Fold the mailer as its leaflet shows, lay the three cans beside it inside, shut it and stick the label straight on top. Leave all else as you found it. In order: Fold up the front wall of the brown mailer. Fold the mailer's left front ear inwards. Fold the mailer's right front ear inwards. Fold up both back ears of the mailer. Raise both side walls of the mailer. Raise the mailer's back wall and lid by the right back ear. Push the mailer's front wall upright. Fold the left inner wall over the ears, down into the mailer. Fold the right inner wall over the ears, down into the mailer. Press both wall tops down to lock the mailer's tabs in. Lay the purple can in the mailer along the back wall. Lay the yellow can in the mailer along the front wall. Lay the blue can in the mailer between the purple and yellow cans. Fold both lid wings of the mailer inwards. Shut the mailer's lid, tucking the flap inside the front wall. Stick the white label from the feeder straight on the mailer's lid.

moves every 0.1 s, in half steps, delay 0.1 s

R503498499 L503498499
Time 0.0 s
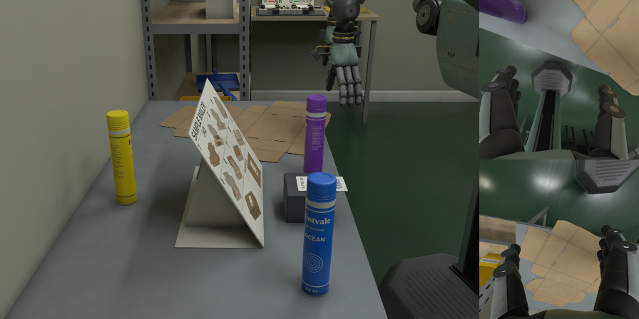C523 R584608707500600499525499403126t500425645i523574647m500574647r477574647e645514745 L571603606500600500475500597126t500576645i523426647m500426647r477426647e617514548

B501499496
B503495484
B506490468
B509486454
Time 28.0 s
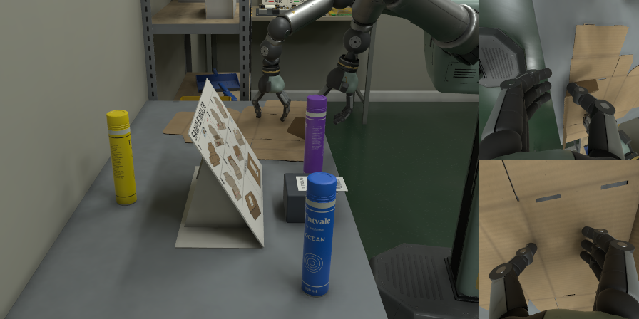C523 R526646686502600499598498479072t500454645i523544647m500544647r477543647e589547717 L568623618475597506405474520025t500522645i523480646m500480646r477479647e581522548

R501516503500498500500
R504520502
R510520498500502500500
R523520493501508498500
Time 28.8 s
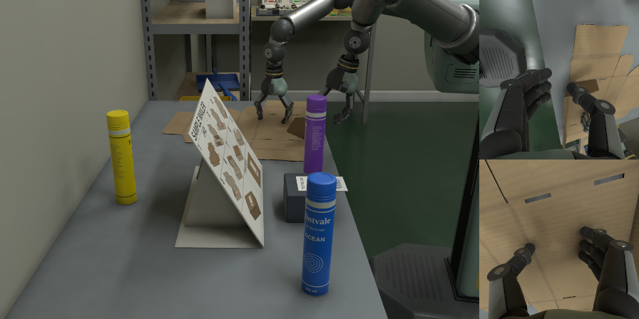C523 R532648684501600499596499471074t500450645i523541646m500541646r477541646e590547721 L568623618475597506405474520025t500522645i523480646m500480646r477479647e581522548

Ri500505501r500505501
Rt500507500m500505501
Rt500508500r500504501
R509520500i500505501r500504501 L500506509500498500500
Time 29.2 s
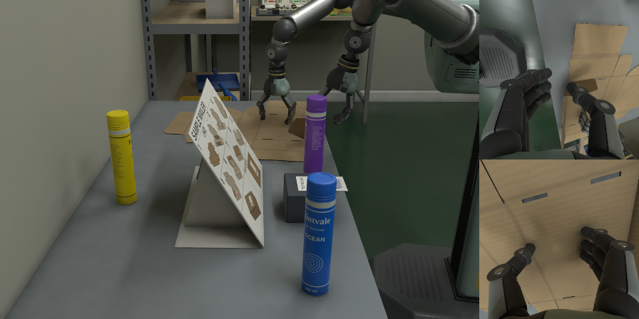C523 R532648683501600499596499471075t500451644i523543646m500544646r477543646e590547721 L568623618475597506405474520025t500522645i523480646m500480646r477479647e581522548

R507522499t500508500i500505500 L497526525500490500500
R505524498t500509500 L488548534500486500500
R505526498500500500500 L472564527499492502500
Rt500508501 L464562520
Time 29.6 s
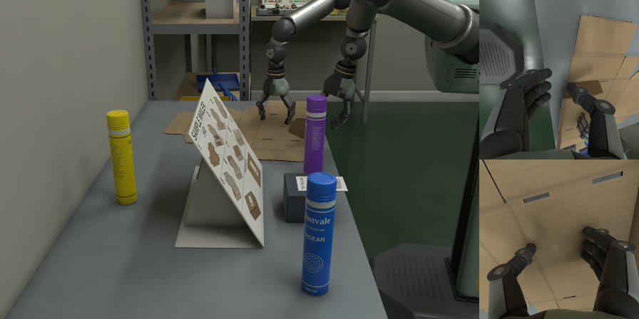C523 R531648684501600499596499471075t500454644i523546646m500546646r477546646e590548720 L565633623474597504404474514025t500522645i523480646m500480646r477479647e574527558

Rt500508501m500500501 L467540527500500504500
R511524496i500501501m500499501 L475514539501500507500e484506543
Rm500498501r500500501 L483498550501500507500e488494549
Rt500506501i500501501m500500501r500501501 L490492555502500505500e490494553
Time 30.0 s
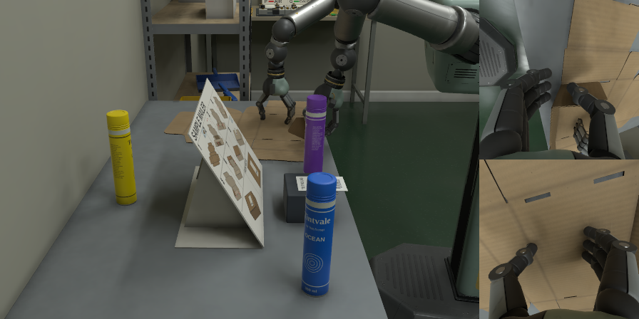C523 R531648684501600499596499471075t500454645i523546647m500547647r477546647e590548721 L559638631471596504405471514025t500522645i523480646m500480646r477479647e570530567

R511526496t500506500i500498500m500498500r500498500 L491490556
Rt500508500i500496500m500496500r500496500 L493492557
Rt500512499i500494500m500494500r500494500 L496494560r500501500
Rt500512499i500495500m500495500r500495500 L499494559m500501500
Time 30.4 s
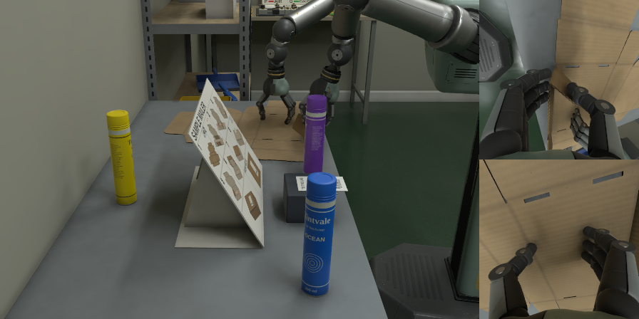C523 R532648684501600500596499471075t500453645i523545646m500546646r477545646e590548720 L558636643470595504406470513026t500522645i523479647m500479647r477479647e569530579

Rt500512499i500496500m500496500 L502496556
Rt500511499r500496500 L505498536t500500499i500501500
Rt500510500 L503500488m500502500r500502499
R508526497t500509500i500497500m500497500r500497500 L501500447e503494451
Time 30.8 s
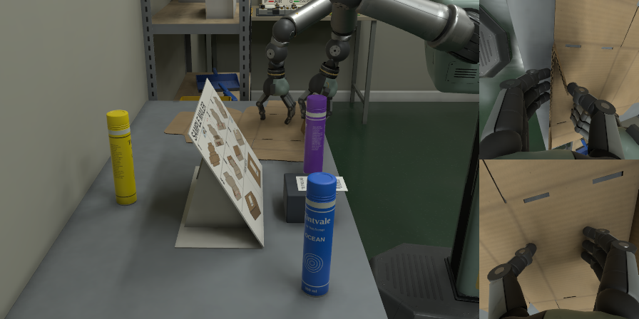C523 R532648684501600499596499471075t500453644i523545646m500546646r477545646e590548720 L558636649470595504406469513026t500523645i523479647m500479647r477479647e568530585

R508530497t500507500 L501500428
R508532497i500498501m500498501r500498501 L507494428
Rt500506501 L516480439t500499500m500500499
Rt500505501 L523462456m500499500
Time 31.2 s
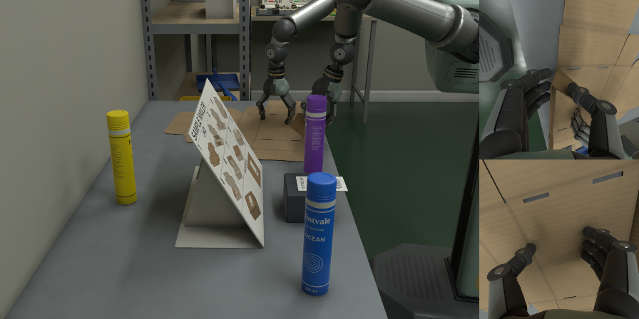C523 R532648684501600500596499471075t500453644i523545646m500546646r477545646e589548720 L560634635470595505406469513025t500523644i523480647m500480647r477480646e570528570

Rm500499501r500499501 L529442472m500499500r500500501
R512532494 L527440484498500499500e528456478
R519532489500506500500t500506500i500498500m500498500r500498500 L516466494
R526532482500510500500t500508500i500498500
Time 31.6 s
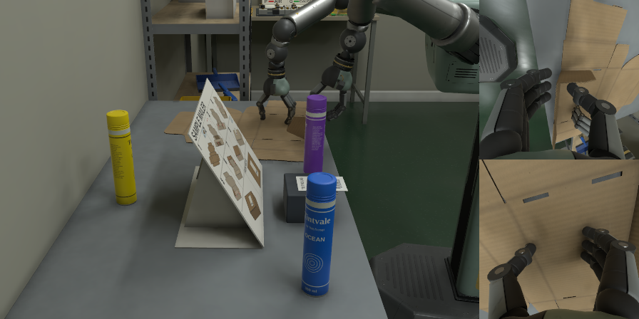C523 R532648683501600500595499469075t500451645i523543646m500543646r477543646e590548721 L565624630469595504406469513025t500522644i523480647m500480646r477480647e575520564

R532532475499512497500
R530532479501512498500t500509500
R523532484t500508501i500502501r500501501
Rm500502501
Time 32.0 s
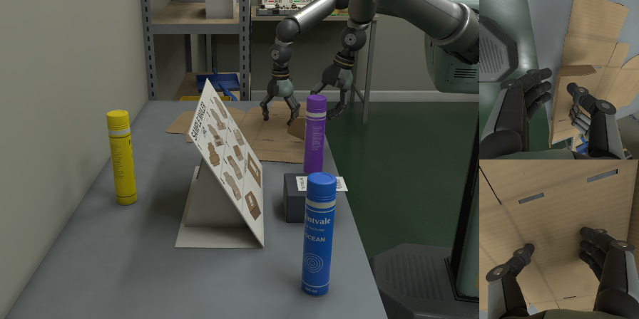C523 R535648680501600500593499463075t500449644i523541646m500542645r477541645e590548722 L565624630470595504406470513025t500522644i523480647m500480646r477480647e575520565

Rt500507500i500503501
Rm500503501r500503501
hold
Rt500507501
L498500499
hold
Ri500504501
L501500498
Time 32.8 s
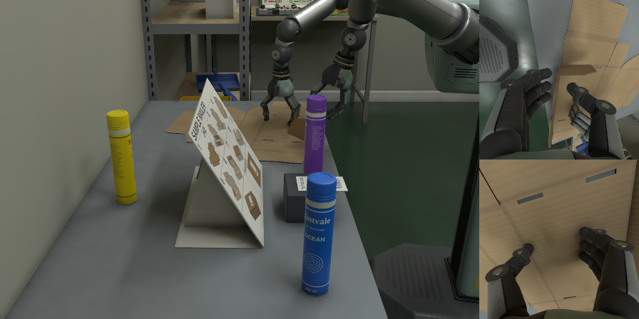C523 R536648680501600500593499463075t500448644i523540646m500541645r477541645e590548722 L565624630470595504406470513025t500522644i523480647m500480646r477480647e575520565

hold
Rt500510500i500503501r500502501 Lt500502500i500499500m500499500r500498499
R512524494t500520499i500499501m500498501r500498501 Lt500505500i500495500m500495500r500495499
R509516495t500532496i500492500m500492500r500491500 Lt500508500i500492500m500492500r500491499
R506506496500500500500t500543491i500485499m500485499r500485499 Lt500511500i500489500m500489500r500489500
R503496499t500538490i500484498m500483498r500483498 L499498502t500512500i500488500m500488500r500488500
